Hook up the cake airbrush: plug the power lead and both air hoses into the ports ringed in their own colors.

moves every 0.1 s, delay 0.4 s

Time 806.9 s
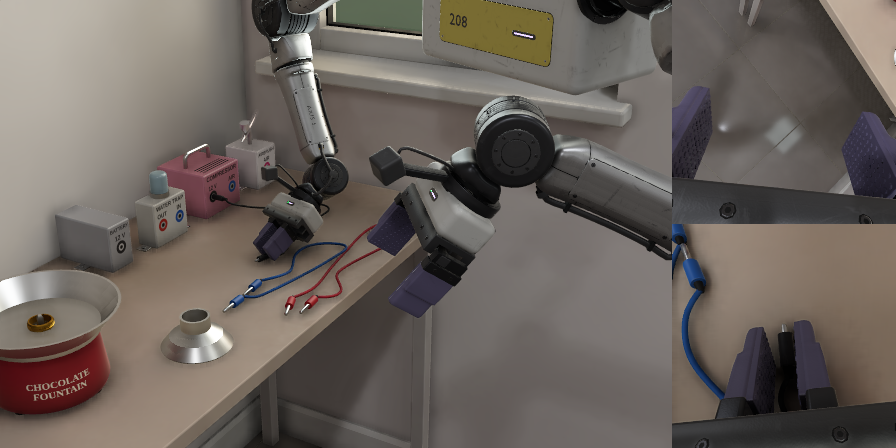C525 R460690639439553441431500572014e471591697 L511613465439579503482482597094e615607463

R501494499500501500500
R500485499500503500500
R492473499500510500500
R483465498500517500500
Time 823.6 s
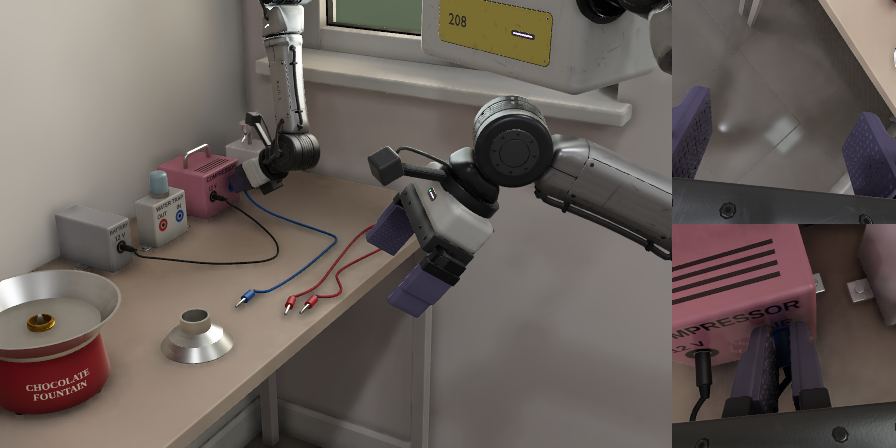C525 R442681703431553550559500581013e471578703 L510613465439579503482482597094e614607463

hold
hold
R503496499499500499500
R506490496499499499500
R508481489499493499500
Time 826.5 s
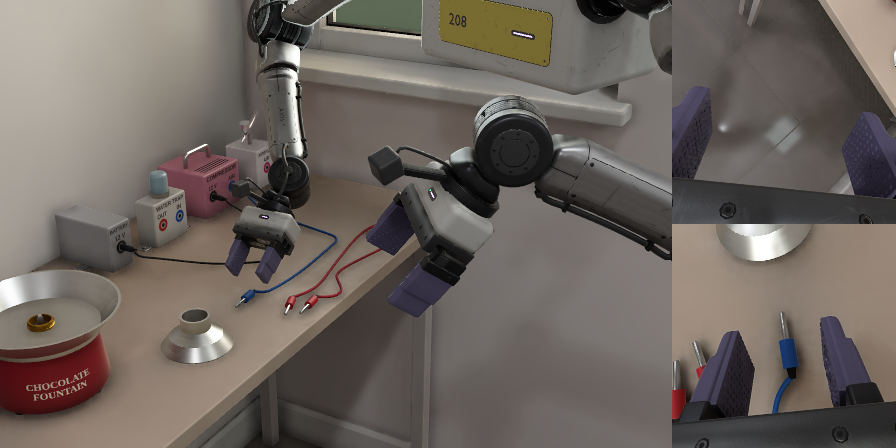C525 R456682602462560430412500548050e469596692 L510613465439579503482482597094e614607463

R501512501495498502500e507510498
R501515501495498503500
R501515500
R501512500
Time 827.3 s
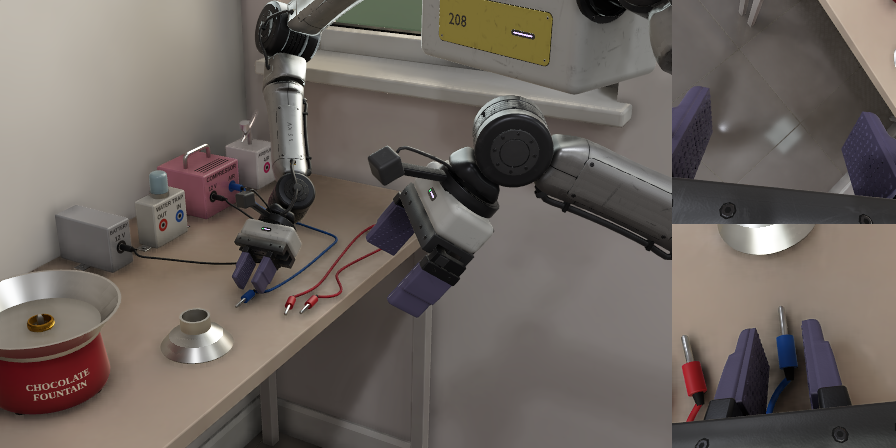C525 R457688602462553424411500545023e473602691 L510613465439579503482482597094e615607463

hold
hold
hold
hold
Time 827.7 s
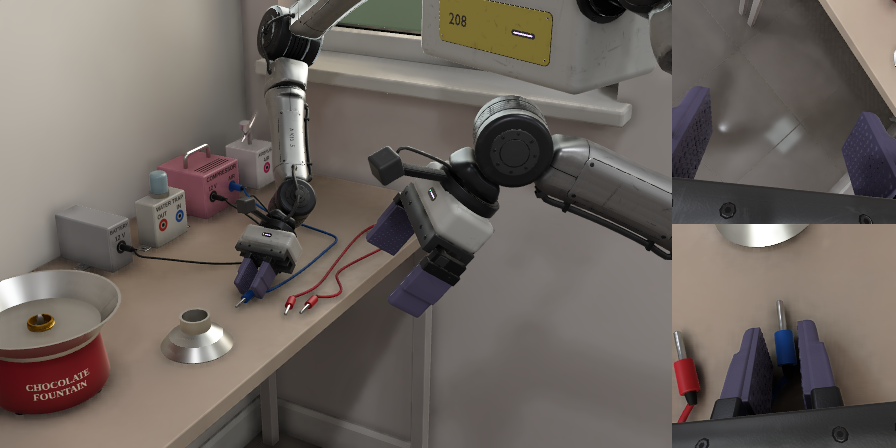C525 R457690602462553424411500545022e473603690 L510613465439579503482482597094e615607463

hold
hold
hold
R499493500500501500500
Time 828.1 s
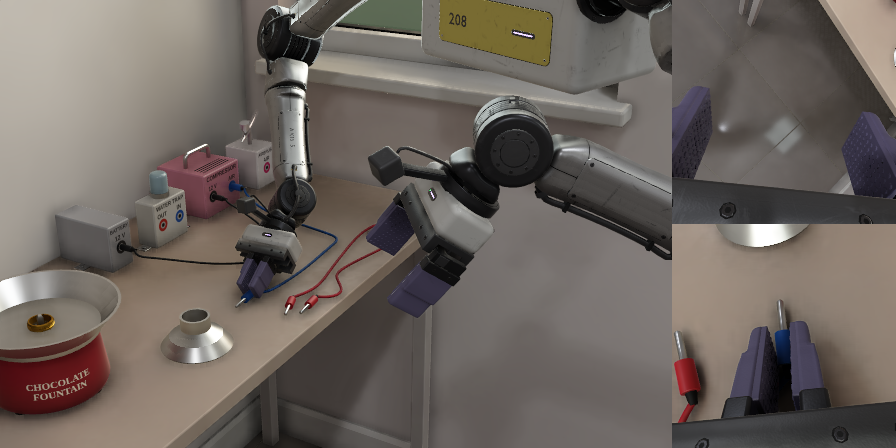C525 R457690602462553424411500545012e473603690 L510613465439579503482482597094e615607463

R499485501500503500500
R496472507500510500500
R492465514500518500500
R487472524500525500500
R482485533500530500500
R481494538500533501500
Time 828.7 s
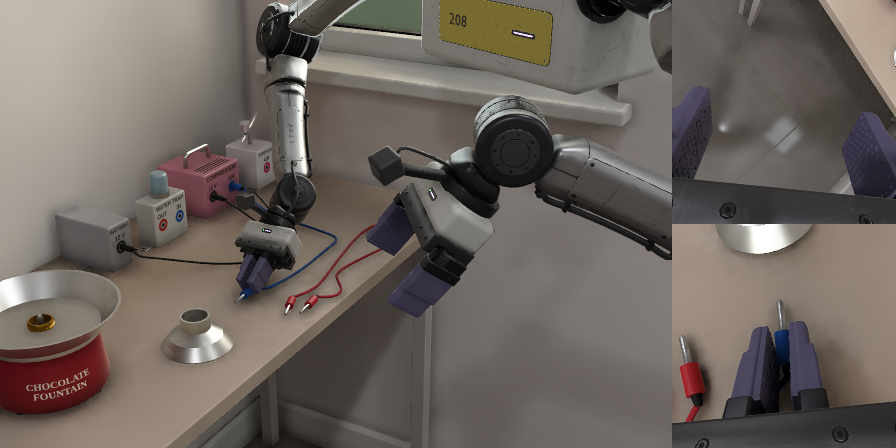C525 R456687602460553425412500547012e472601691 L510613465439579503482482597094e615607463

R481497540500534501500
R482498540500534500500
R482498540500534500500
R482498540500534501500
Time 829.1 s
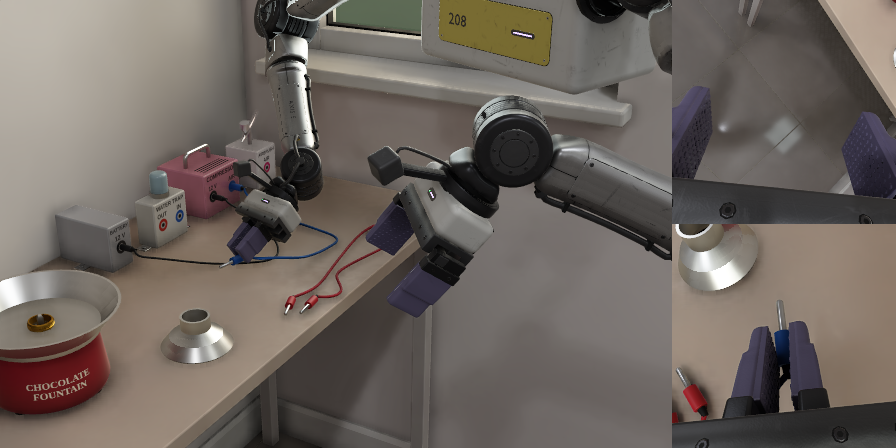C525 R451676611438553442432500573012e472594696 L510613465439579503482482597094e615607463

R482499541500534501500
R481500542500534500500e499503498
R480502541500533500500e498503497
R477505538500530500500e499505496
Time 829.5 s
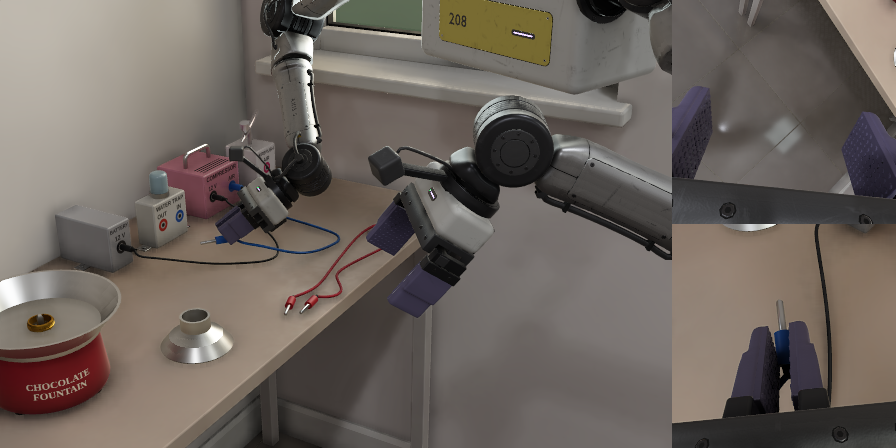C525 R443674628418553478474500597012e475594698 L510613465439579503482482597094e615607463

R477508533500525500500e499506495
R480508524500518501500
R486505515500511501500
R493503507500506500500
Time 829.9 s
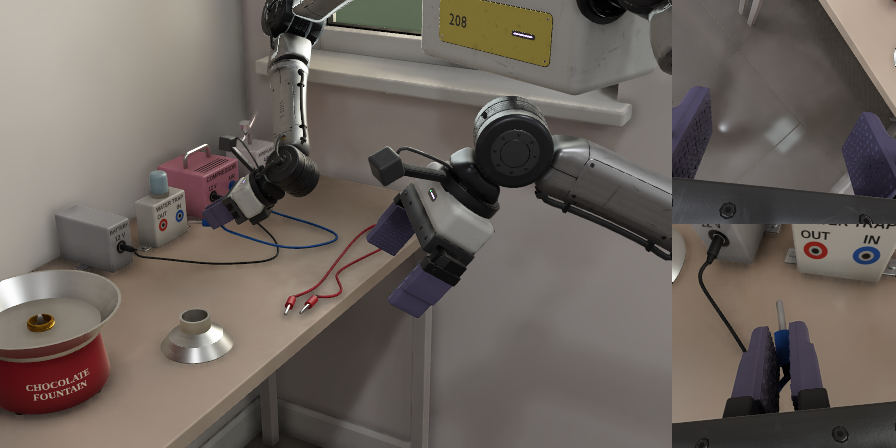C525 R435674645417553519522500597012e475595697 L510613465439579503482482597094e614607463

R498501503
hold
R500500500
R500501500
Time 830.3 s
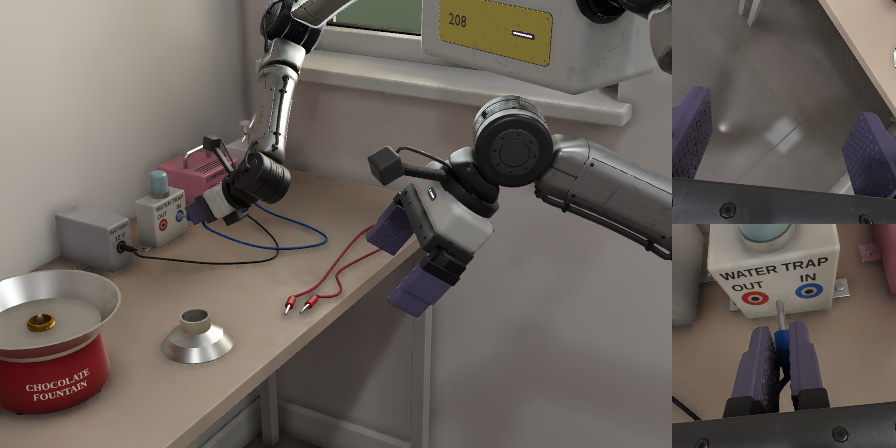C525 R427677656426553541548500588012e474598696 L510613465439579503482482597094e615607463

R502503504
R504505508
R504506510
R503506510499501499500
R501504507
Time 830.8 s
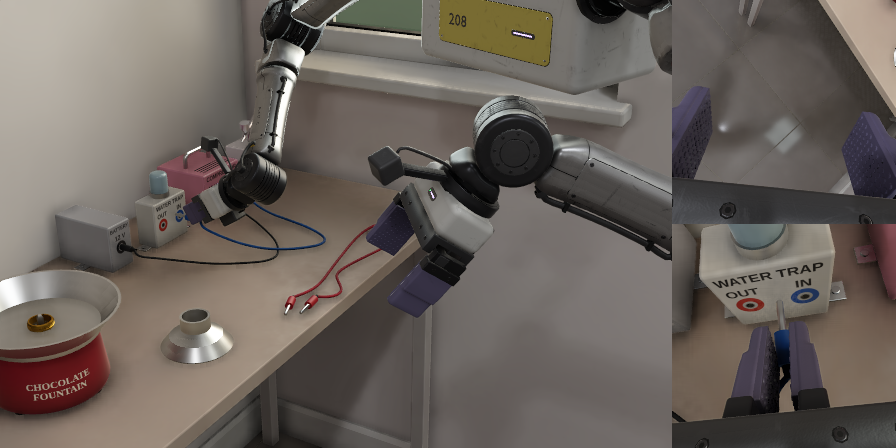C525 R426678657426553543550500586012e474598695 L510613465439579503482482597094e615607463

R500502505
R498501503
R496501503
R492499504501500501500
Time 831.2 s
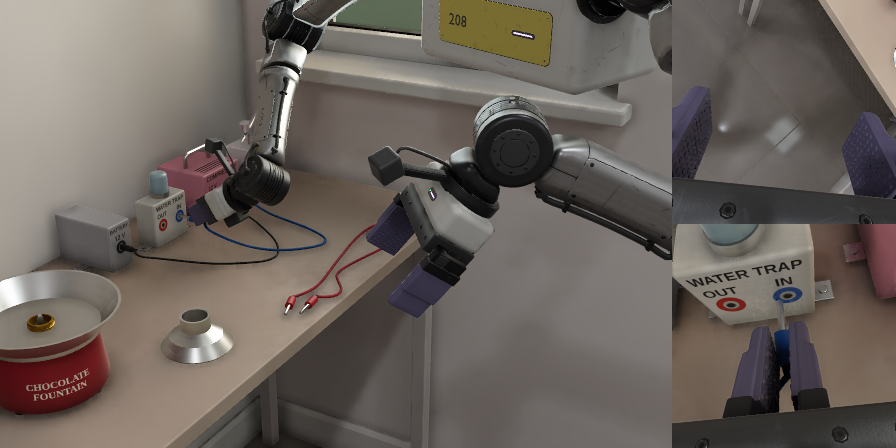C525 R428680660427553543551500586012e475597696 L510613465439579503482482597094e615607463

R490498506
R488498506
R487498507501500501500
R484497509501500503500
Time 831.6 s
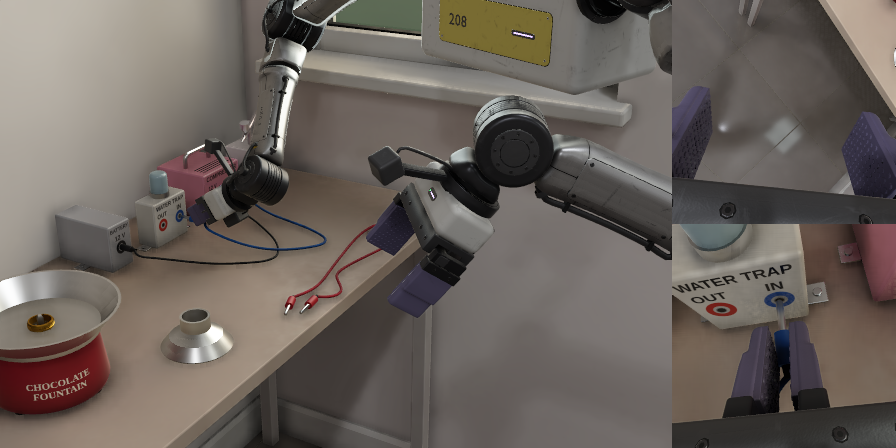C525 R427681662427554543551500586012e475597697 L510613465439579503482482597094e615607463

R481495511502500504500
R480493511
R476492514503500505500
R471490516
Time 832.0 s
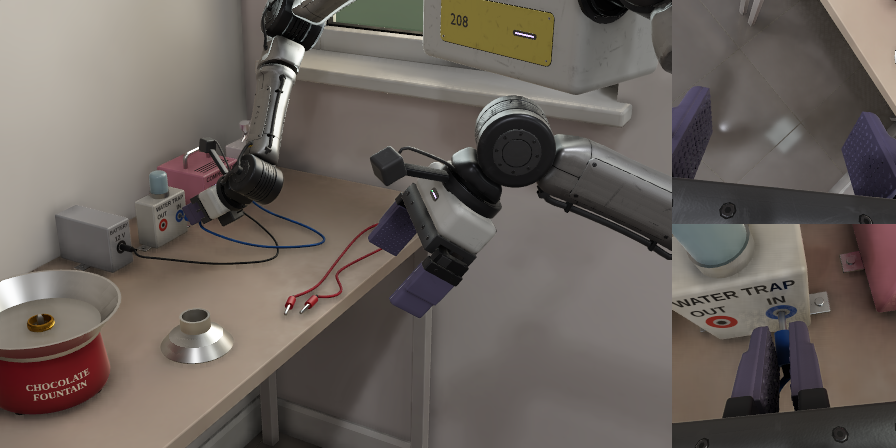C525 R425681663427554543551500586012e474596697 L511613465439579503482482597094e615607463

R468489518504501507500
R469489518504501506500
R471490517
R473491516
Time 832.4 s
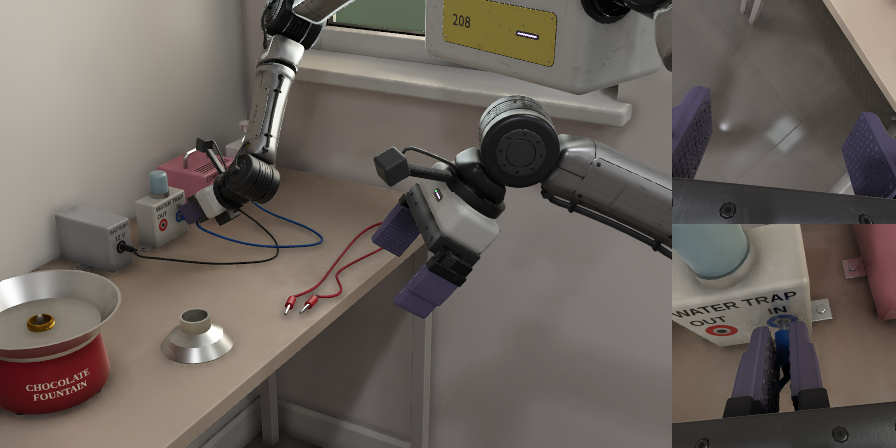C525 R423681664427553543550500586012e474595697 L512613464439579503482483597094e615607463

R475492515503501505500
R482494510502501503500
R490496506501500502500
R497498502500500501500
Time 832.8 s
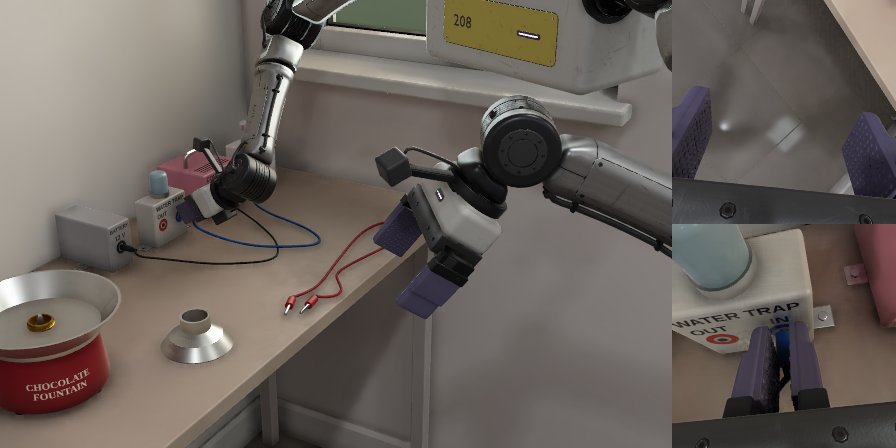C525 R422681665427553543551500586012e473594697 L512613464439579503482483597094e615607463

R503500499500500500500
R505501498
hold
hold
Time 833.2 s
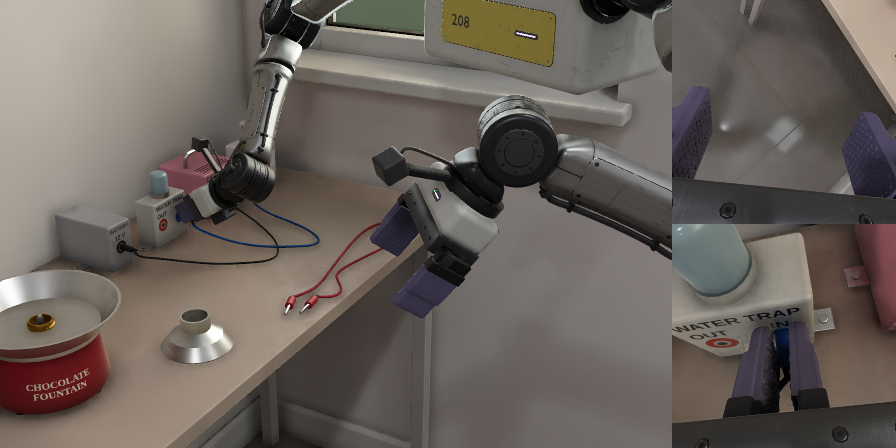C525 R421681665427553543551500586012e473594697 L511613465439579503482483597094e614607463

R502501499
hold
R502501499
hold
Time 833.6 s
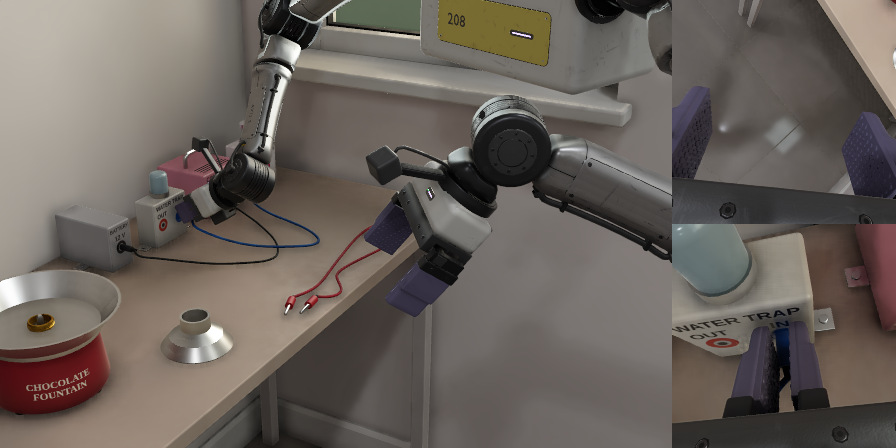C525 R421681665427553543550500586012e474595697 L510613465439579503482482597094e614607463

R501500500500500500500
hold
hold
hold
R501500500500500500512
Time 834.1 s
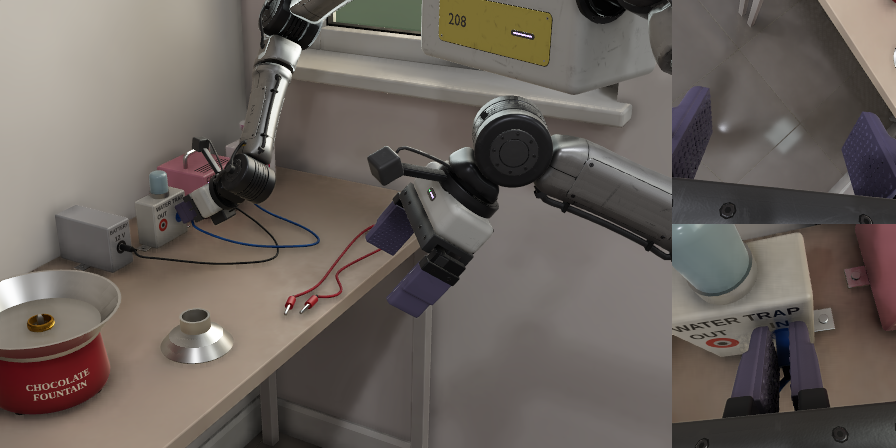C525 R421681665427553543551500586012e474595697 L510613465439579503482482597094e615607463

hold
hold
hold
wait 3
R502496498500499499500
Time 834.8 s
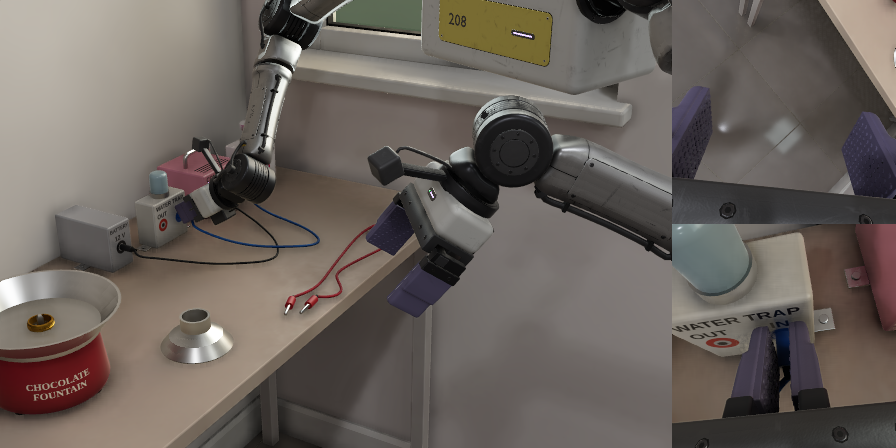C525 R421681665427553543550500586012e474595697 L510613465439579503482482597094e615607463

R506490496499498499500
R511480490499492499500
R516472482500484499526
R520475473500476498500
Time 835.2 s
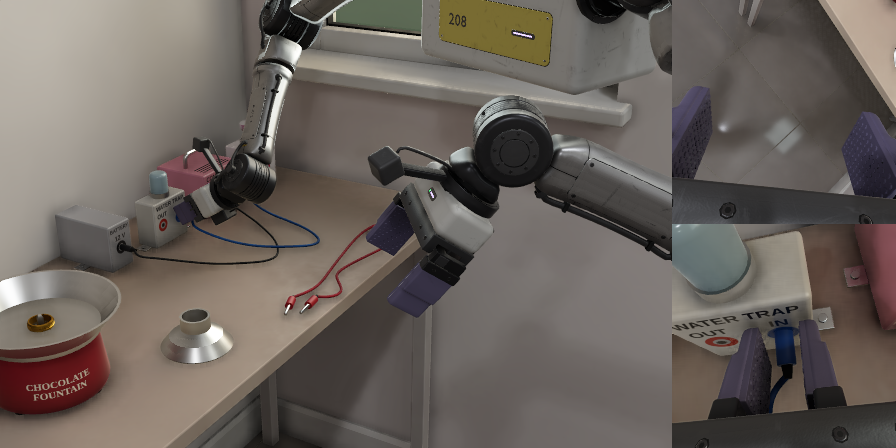C525 R421681665427553543550500586024e474595697 L510613465439579503482482597094e614607463

R525486464499470497500
R528494458499467496500
R529498456499467496500
R529499456500467496500
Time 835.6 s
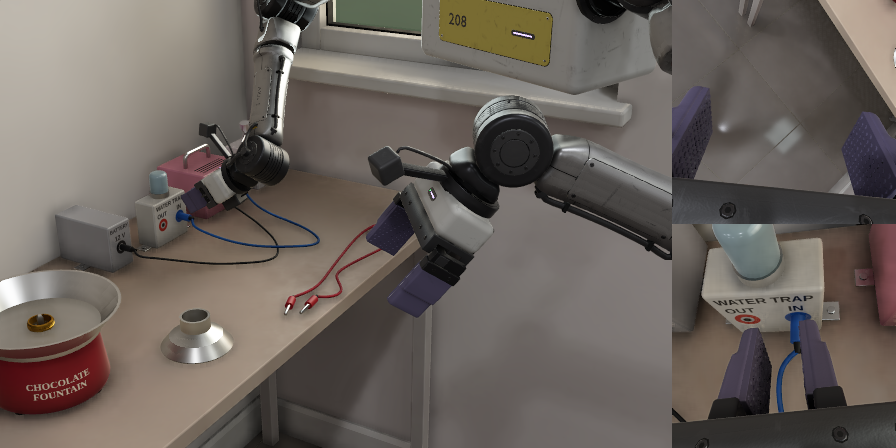C525 R427672660422555530535500594024e472587700 L510613465439579503482482597094e615607463

R530501456500467496500
R530504456500466497500
R531506456500466498500
R532509457501466499500
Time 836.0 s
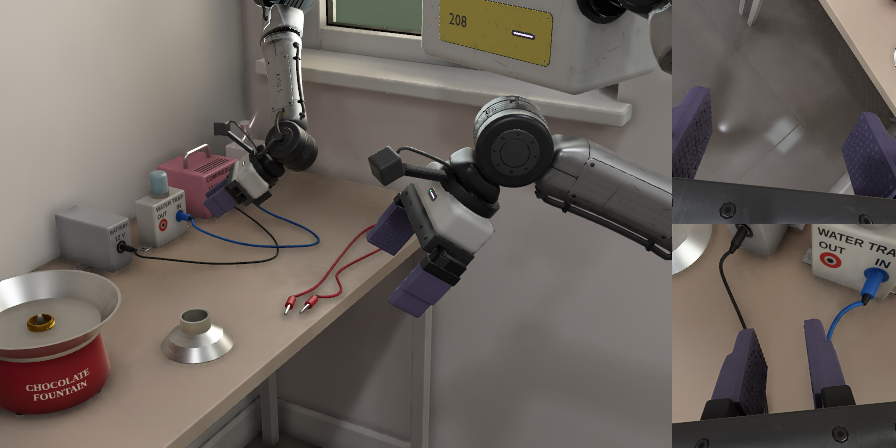C525 R439669642420559491489500599035e471581702 L510613465439579503482482597094e615607463

R532511457500466500500
R532515458499466500500
R533517458499466501500
R532518460498468501500
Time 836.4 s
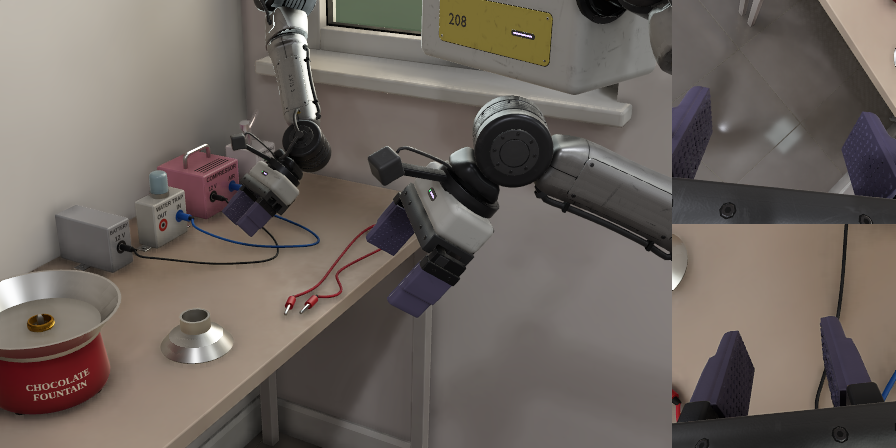C525 R452671624435562456444500583050e471583701 L510613465439579503482482597094e614607463

R530517463498470500500
R523514472499476500500
R515510482499484500500
R507506491499492500500
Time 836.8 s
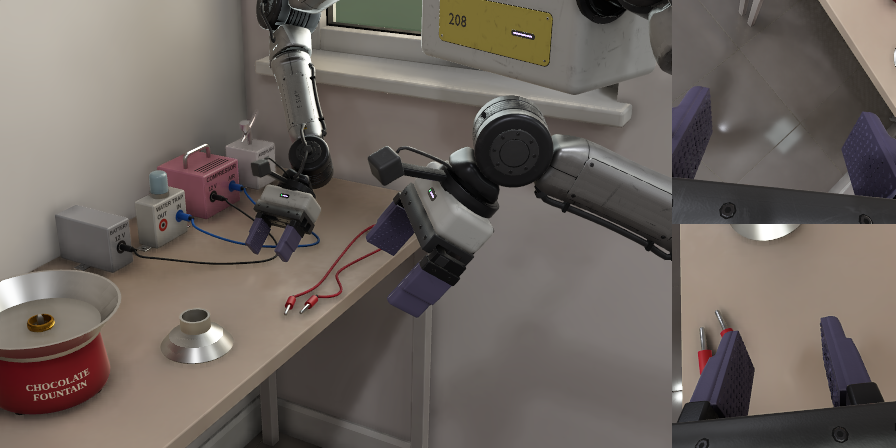C525 R466677607463561430412500547050e473591699 L510613465439579503482482597094e614607463

R503502496500497500500
R500500499
hold
hold
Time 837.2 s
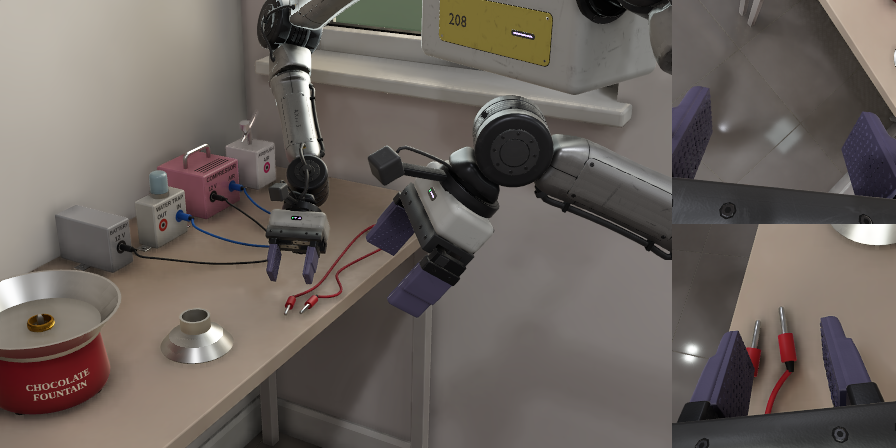C525 R475682597485560421402500519050e473599694 L510613465439579503482482597094e614607463

hold
R499504499498500500472
R498508498496501501500
R500513499496501501500
R500515499497501500500
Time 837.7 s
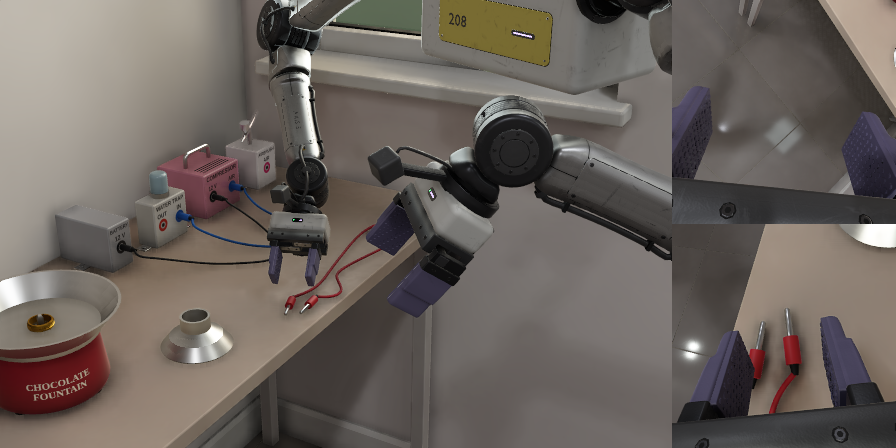C525 R475682596486560421402500517050e473600693 L510613465439579503482482597094e615607463

R500514500
R500511500
R500507500500500501469
R500503500
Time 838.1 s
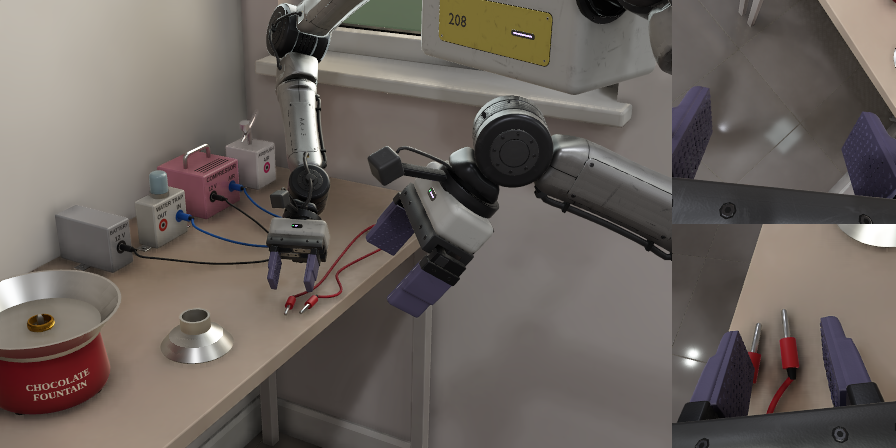C525 R475685596485557419402500518050e478604694 L510613465439579503482482597094e615607463

hold
hold
hold
hold
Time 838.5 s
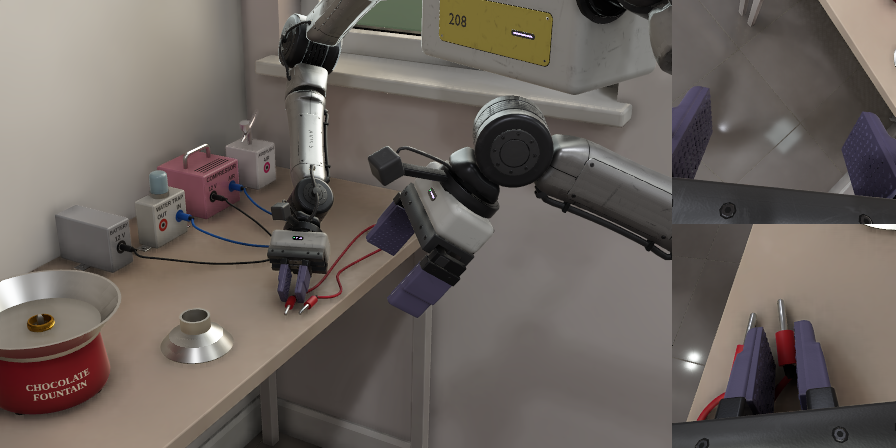C525 R475690595485556418402500519014e482608693 L510613465439579503482482597094e615607463

R500494500500501500500
R499484502500503500500
R498471509500509500500
R497464520500515500500
R498473539500521500500e498467521
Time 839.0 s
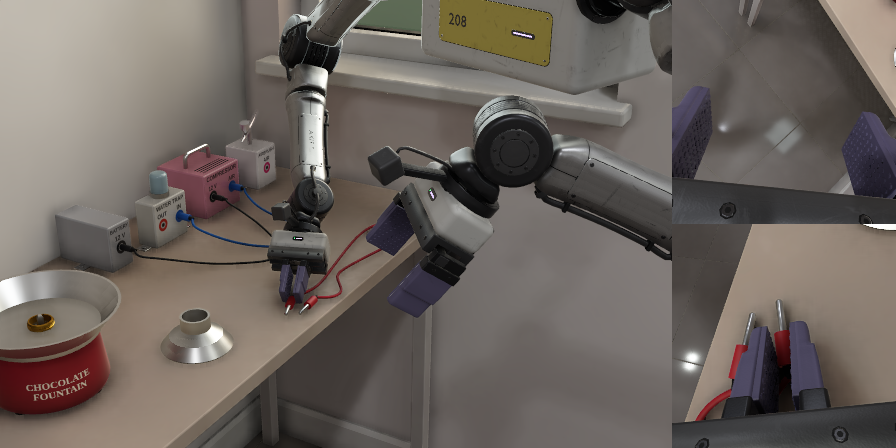C525 R475690596484555418402500519013e482608693 L510613465439579503482482597094e615607463

R498487555499525500500
R498495564499527500500
R497498565499527500500
R496499565499527501500
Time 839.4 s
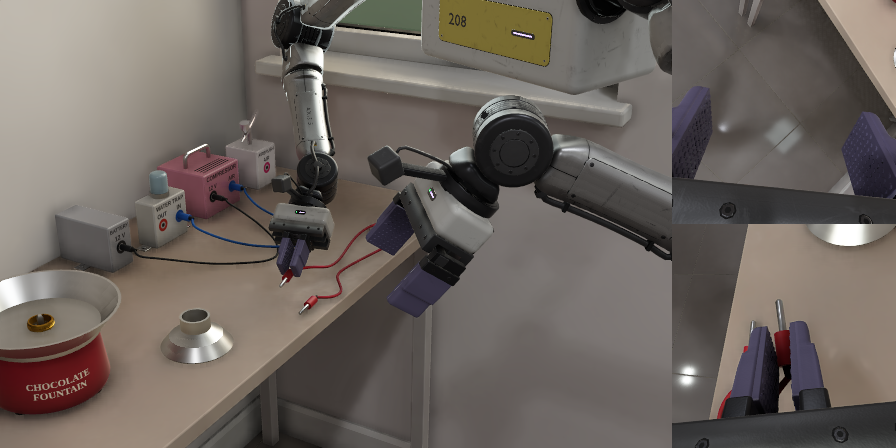C525 R474678601472556422406500534013e479600697 L510613465439579503482482597094e615607463

R497499566500528501500
R498499567500528501500
R498499567500528501500
R498500568500528501500
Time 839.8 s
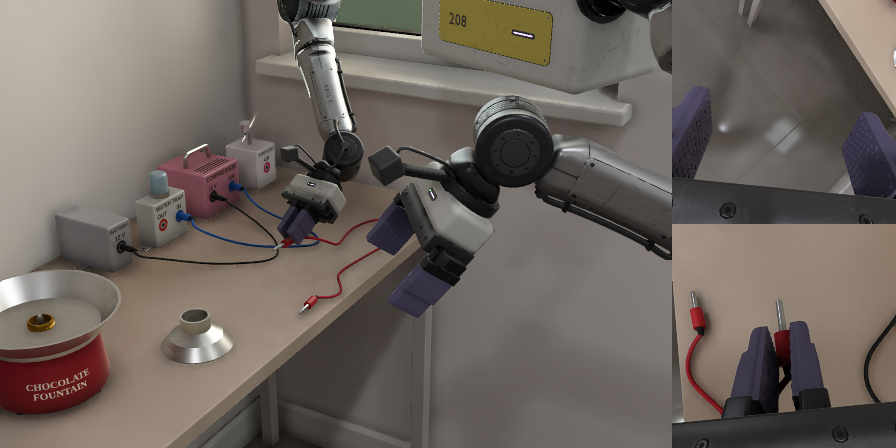C525 R472676628445555438426501567013e481588706 L510613465439579503482482597094e615607463

R499500568499528501500
R500499568500527501500
R500499568500527501500
R500499568500528500500e497492501
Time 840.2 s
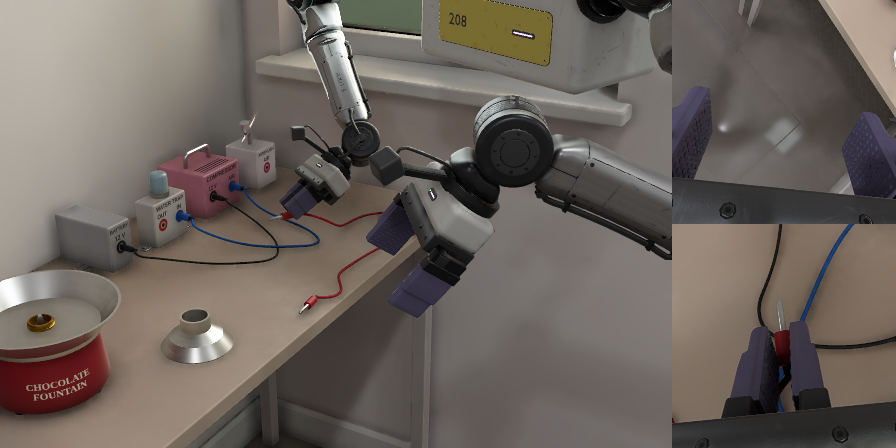C525 R471675656424555464457500590013e484581709 L510613465439579503482482597094e615607463

R500500568500528500500e492494498
R499500565500527501500
R496502562500526501500
R492506554500523500500
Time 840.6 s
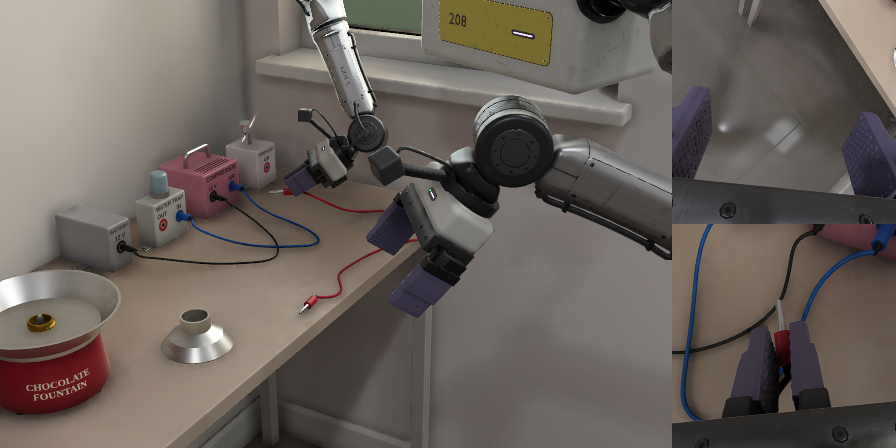C525 R470675684416554495495500600013e484576711 L510613465439579503482482597094e615607463

R487509544500520500500
R486508530500515500500
R490506519500510500500
R495504509
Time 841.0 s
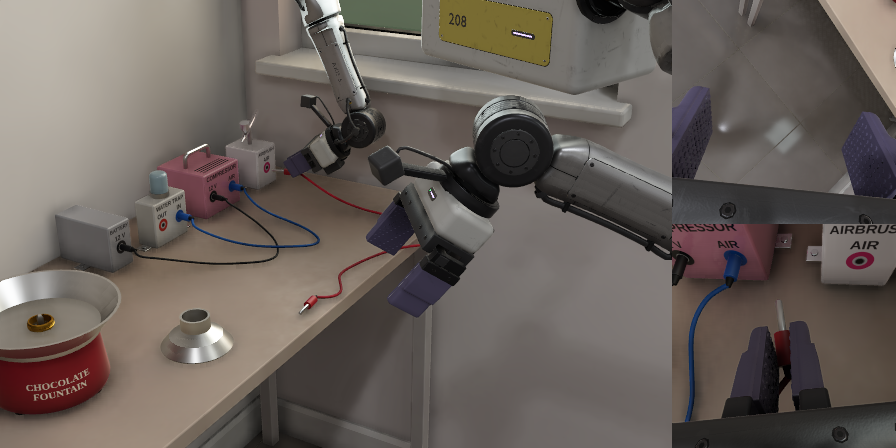C525 R469675711420553527532500595013e482574711 L510613465439579503482482597094e614607463

hold
hold
R500500500
R500500501
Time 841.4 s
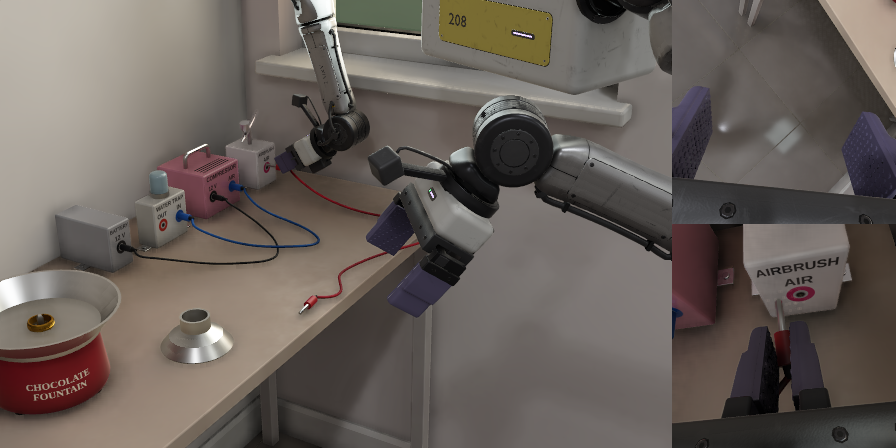C525 R464678722426553542549500587013e481574711 L510613465439579503482482597094e615607463

R501502503499501499500
R502504506499502498500
R502505507499503498500
R501505507499502498500
R500504505
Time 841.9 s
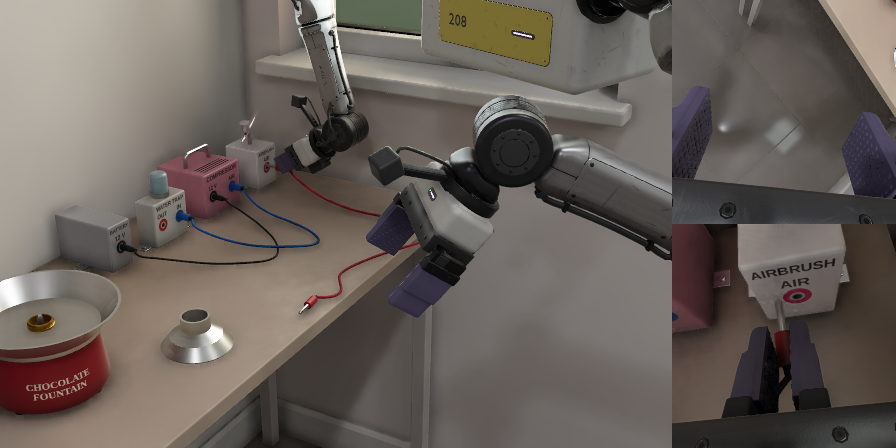C525 R464678723426553542549500587013e482574711 L510613465439579503482482597094e615607463

R499502504500501499500
R497501503
R495500503
R492499504
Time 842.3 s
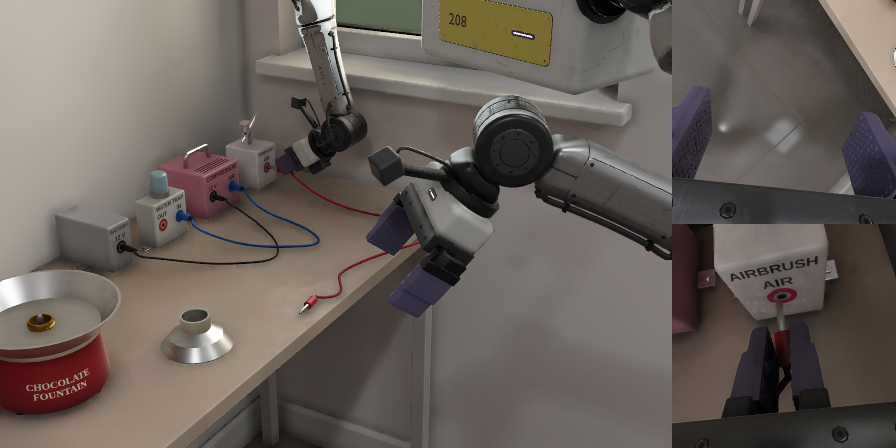C525 R465680725429556543552500585013e482574711 L510613465439579503482482597094e615607463

R490499505500500501500
R488498506
R487498507501500502500
R482497509
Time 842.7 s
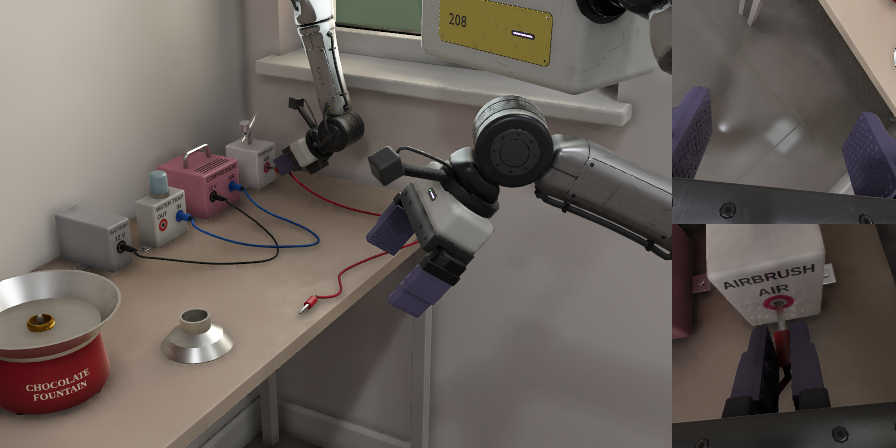C525 R463681727430556544553500585013e482574711 L510613465439579503482482597094e615607463

R479496510502499503500
R478494511503499504500
R473493513503499505500
R469492515504500506500
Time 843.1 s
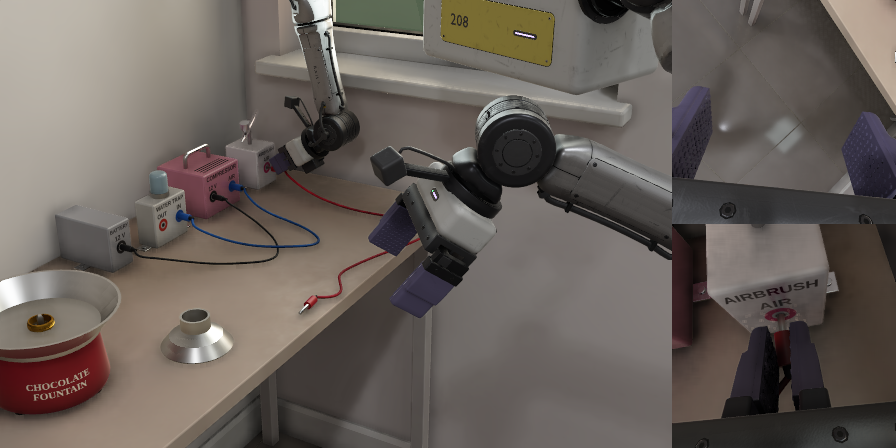C525 R461681728430556544553500585013e481573710 L511613465439579503482482597094e615607463

R465490516504499507500
R466491516
hold
R470492515503500505500
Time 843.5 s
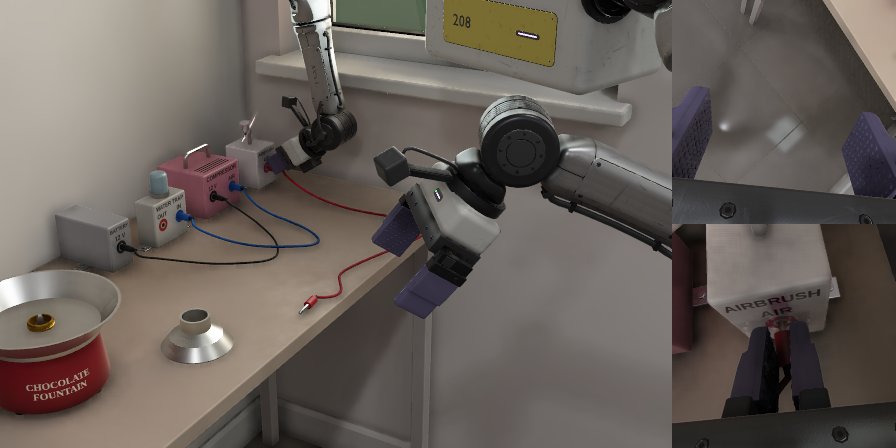C525 R460681729430557543552500585013e480573710 L512613464439579503482483597094e615607463

R473493513
R480495510502500504500
R488497506502500503500
R496499503501500501500
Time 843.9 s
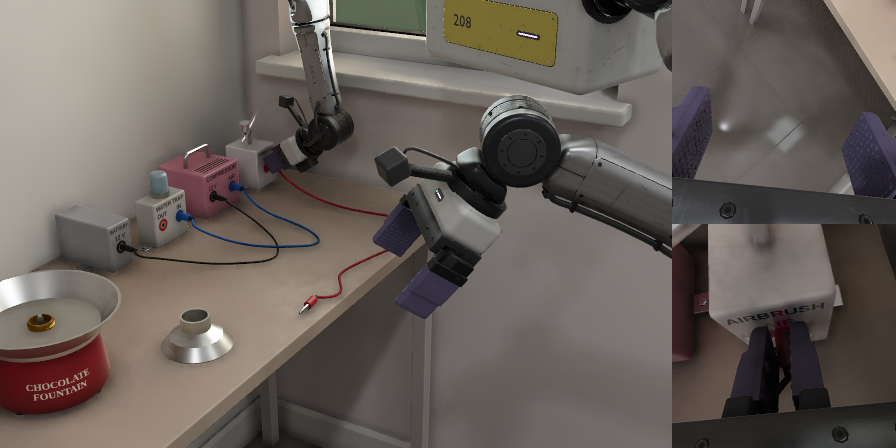C525 R458681730429556543552500585013e479573710 L512613464439579503482483597094e615607463

R502500499500500500500
R504501499
hold
hold
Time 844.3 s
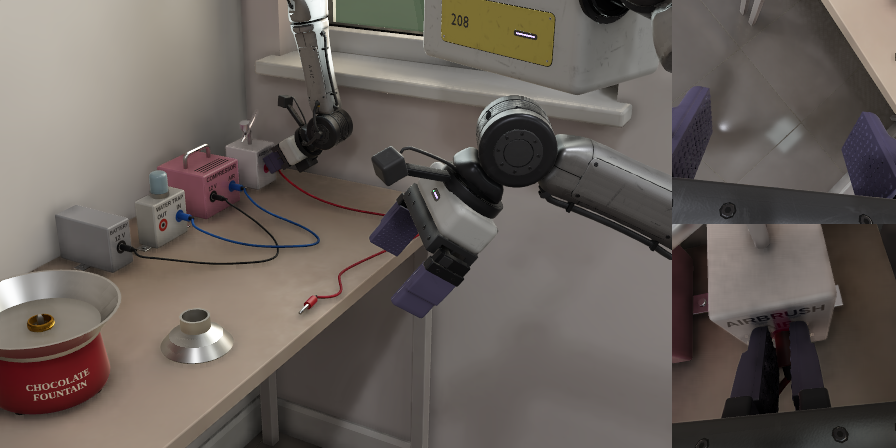C525 R458681730430557543553500585013e480573710 L511613465439579503482482597094e615607463

R501501499
hold
hold
hold
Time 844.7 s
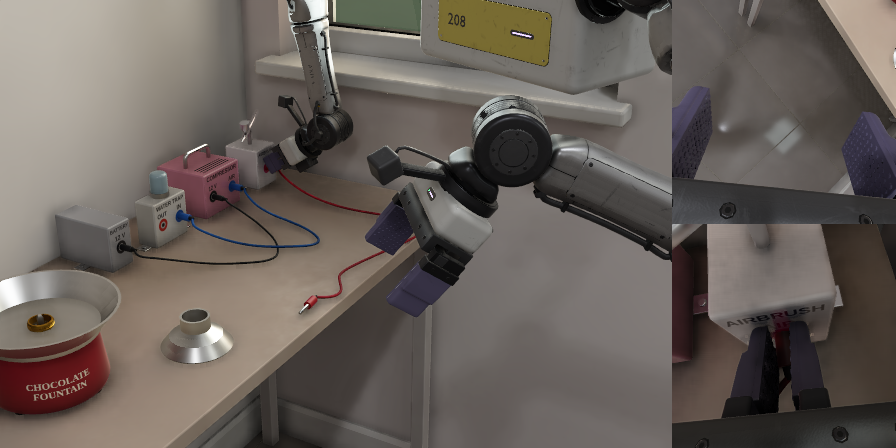C525 R458681730430556543552500585013e480574710 L510613465439579503482482597094e614607463

R501500500500500500500
hold
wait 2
R501500500500500500512
hold
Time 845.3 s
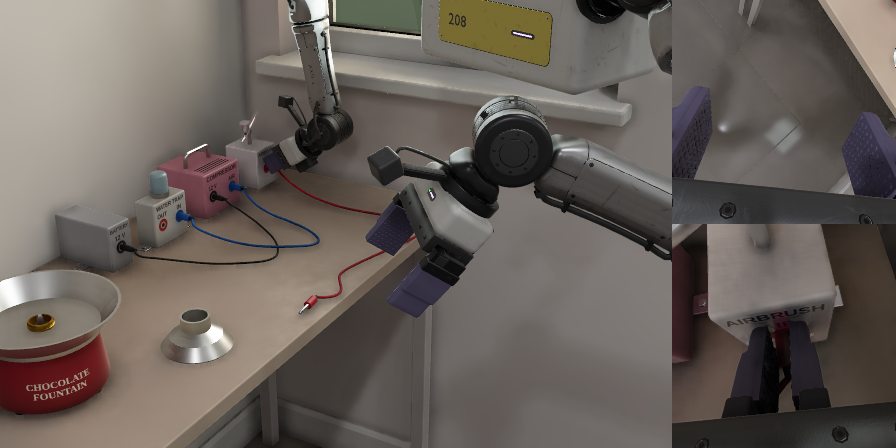C525 R458681730429556543552500585013e481574710 L510613465439579503482482597094e615607463

hold
hold
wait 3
R501496498500500499500
R505489497499500499500
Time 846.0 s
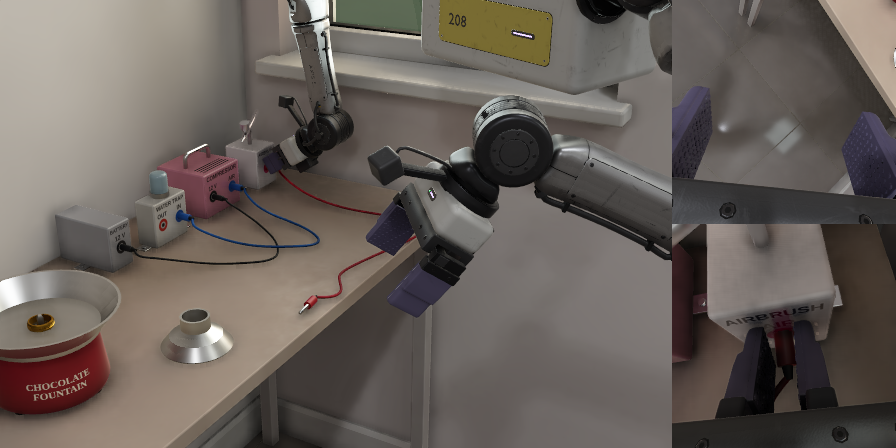C525 R458681730429556543552500585023e481574710 L510613465439579503482482597094e614607463

R509480489499497499500
R511471477499493499526
R511475460499487499500e480484491
R509486445499481499500
